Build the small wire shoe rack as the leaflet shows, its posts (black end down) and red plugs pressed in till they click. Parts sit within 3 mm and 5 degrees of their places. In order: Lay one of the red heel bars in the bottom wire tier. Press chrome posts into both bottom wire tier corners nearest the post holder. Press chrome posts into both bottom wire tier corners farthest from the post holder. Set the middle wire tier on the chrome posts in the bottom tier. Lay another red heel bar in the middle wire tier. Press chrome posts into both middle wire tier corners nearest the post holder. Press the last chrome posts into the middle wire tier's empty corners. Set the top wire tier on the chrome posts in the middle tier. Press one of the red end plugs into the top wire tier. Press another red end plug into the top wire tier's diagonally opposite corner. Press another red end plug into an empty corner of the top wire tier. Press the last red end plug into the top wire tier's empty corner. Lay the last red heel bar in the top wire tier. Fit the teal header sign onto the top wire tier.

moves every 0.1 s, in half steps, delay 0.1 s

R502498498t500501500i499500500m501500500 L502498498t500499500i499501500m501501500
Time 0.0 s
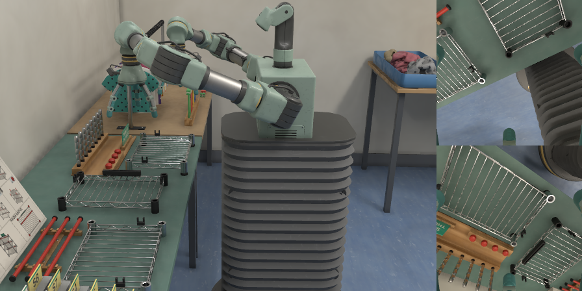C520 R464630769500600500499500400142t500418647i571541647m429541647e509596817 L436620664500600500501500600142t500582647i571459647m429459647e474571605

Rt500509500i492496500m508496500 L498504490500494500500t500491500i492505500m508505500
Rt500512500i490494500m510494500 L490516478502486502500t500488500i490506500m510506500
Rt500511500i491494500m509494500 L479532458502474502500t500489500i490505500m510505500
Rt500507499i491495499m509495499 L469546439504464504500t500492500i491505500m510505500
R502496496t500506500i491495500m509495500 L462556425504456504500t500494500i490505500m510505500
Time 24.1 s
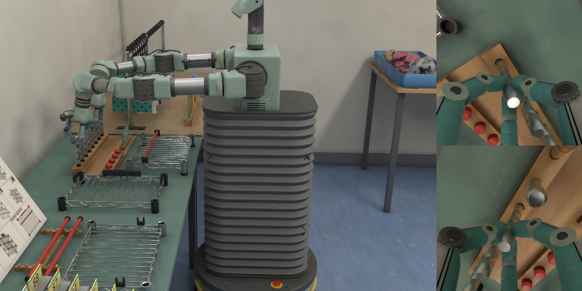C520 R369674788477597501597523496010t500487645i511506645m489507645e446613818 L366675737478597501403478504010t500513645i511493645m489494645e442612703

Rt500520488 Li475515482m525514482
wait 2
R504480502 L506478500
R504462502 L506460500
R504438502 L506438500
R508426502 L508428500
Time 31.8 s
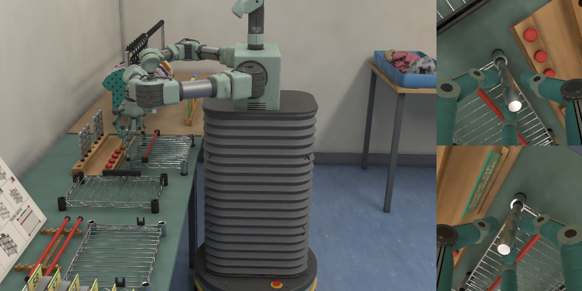C520 R419666816482598500598518496028t500478647i519511646m481511646e468609875 L416666737480598501402480504029t500523646i519489646m480489646e450606670

R502414500i501501500 L502414498
R486412494 L488414504
R458428486502500502500 L462428510
R426458476 L430458520500500502500
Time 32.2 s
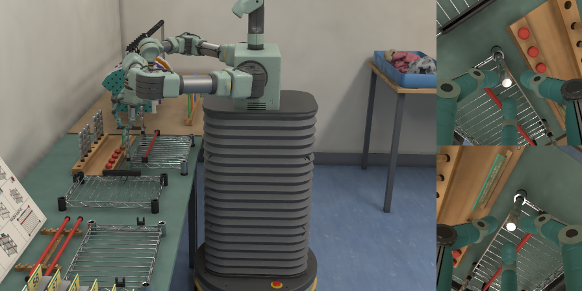C520 R419655816482598499598518496029t500477646i520511646m481511647e468603875 L415655737480598501402480504029t500523646i519489646m480489646e451599670

R400490470 L402488524
R386514466500500502500 L388512528
R382524464500500504500 L384524530500500502500
R382526464 L384526530
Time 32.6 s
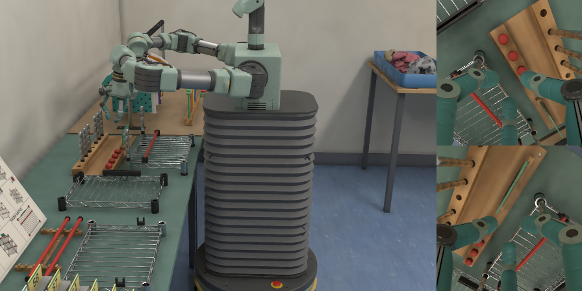C520 R404651812482598500598518496030t500477646i520512646m481511647e461599865 L402651740480598501402480504029t500523646i519489646m480489646e448596678

R382526464502502506500 L384526532500500504500
R386526466 L388524530
R392526466 L396524528500500504500
R406522472502500504500 L408522524
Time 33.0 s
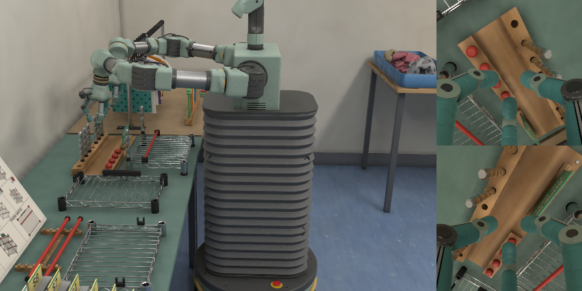C520 R382656805480598501598520495030t500477646i520512646m481511647e451602844 L380656746480598501402480504029t500523646i519489646m480489646e443600699

R426518476 L428518518500500504500
R448512484 L450512512
R474504490500500504500 L476506506
R490500496
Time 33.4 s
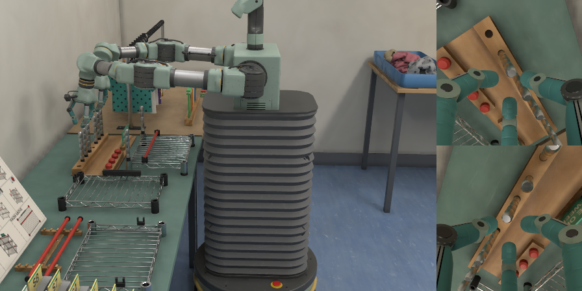C520 R370659802479598501598521496030t500477646i520512646m481511647e447604829 L367659749479598501402479504029t500523646i519489646m480489646e443603716

hold
hold
hold
hold
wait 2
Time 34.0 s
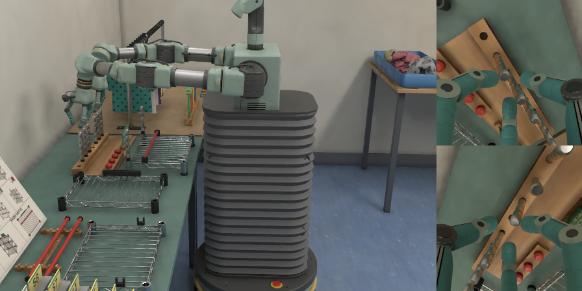C520 R368660802478598501597522496030t500477646i520512646m481511647e447604828 L366660750478598501402478504029t500523646i519489646m480489646e443603717

R508496500 L510496498
hold
R508496500 L510496496
hold
hold
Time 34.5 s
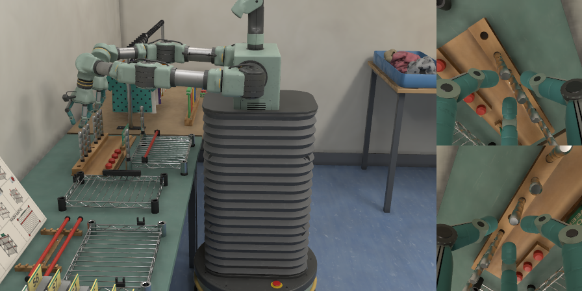C520 R369659802478598501597522496030t500477646i520512646m481511647e447604829 L367659750478598501402478504029t500523646i519489646m480489646e443603716

hold
hold
R504514500 L506512500500500502500
R504528498 L506528500
R504542498 L506542500
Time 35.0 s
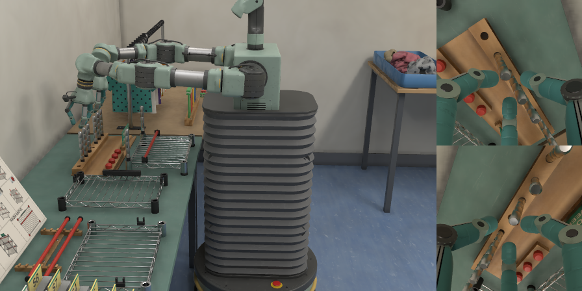C520 R369661802478598501597522496030t500477646i520512646m481511647e447605829 L367661749478597501403478504029t500523646i519489646m480489646e443604715

R504544498 L506544500
R506542500 L506544498
R506542500t500504500i497498500m504498500 L506542498t500496500i497501500m503501500
R506540500t500511500i491495500m509495500 L506542498t500489500i491505500m509505500
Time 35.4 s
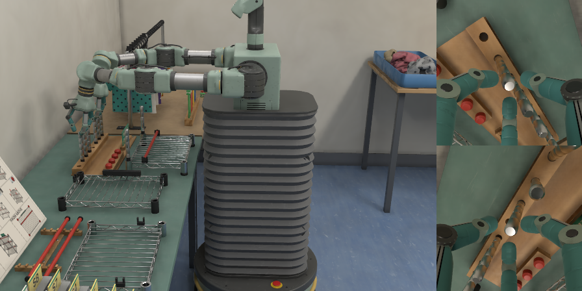C520 R369669801478598501597522496028t500478646i519511646m481511647e447610829 L367669750478597501403478504028t500522647i519489646m481489646e443609715

R504538500t500506498i493496497m508496497 L506538498t500494498i493503498m507503498
R504526500t500502500i498499500m502499500 L506526500t500498500i499501500m501500500
Rt500501500i499499500m502499500 Lt500499501i499500501m501500501
Rt500511496i488493494m512493494 Lt500491497i490505496m509506496
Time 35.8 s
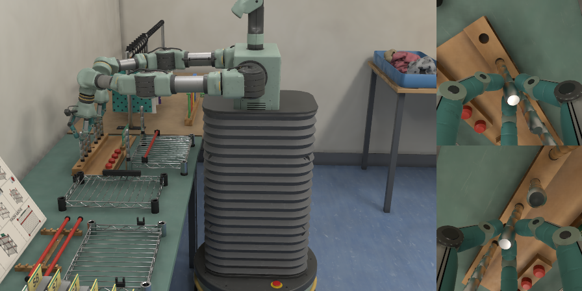C520 R369674802478598501597522496016t500484646i514508646m487507646e447613829 L367674750478597501403478504016t500516647i514492646m485491646e443612715

Rt500519490i477487485m523487485 Lt500483491i479512487m521512487
R506498498t500521487i474485480m526485479 L506496498t500478487i473516480m527516480
Ri475485481m525486481 Li475515481
Rt500520488
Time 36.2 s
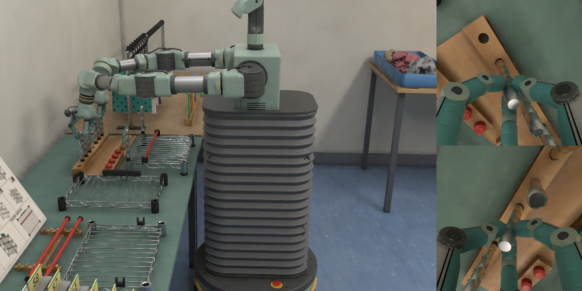C520 R369674801478598501597522496009t500487645i512507645m490506645e447613829 L367674750478597501403478504010t500512645i511494645m488493645e443612715

R504496500
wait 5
R504494500
hold
hold
hold
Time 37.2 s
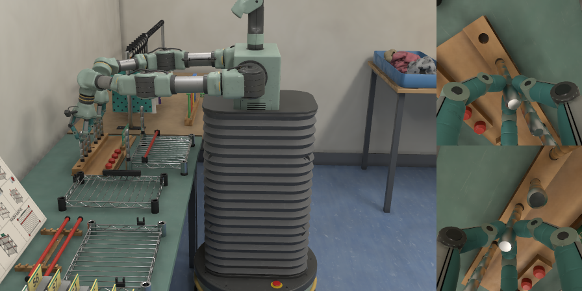C520 R369674801478598501597522496009t500487645i512507645m490506645e447613829 L367674750478597501403478504010t500512645i511494645m488493645e443612715

R504480500 L506478498
R504460500 L506460498
R504438500 L506438498
R506424500 L508424498
R506418498 L508406498
